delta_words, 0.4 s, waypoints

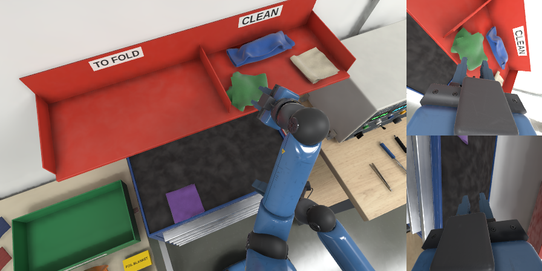R 175 851 217, -65 53 55, -40 -85 34, 24. L 149 570 399, -23 62 75, 46 -61 64, 32. Base. Camera 991, -2 90 44, 100 2 0

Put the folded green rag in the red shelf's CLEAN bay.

L left 22 down 3 away 50 tipnear 12 cw 18 tipleft 18 B500500500
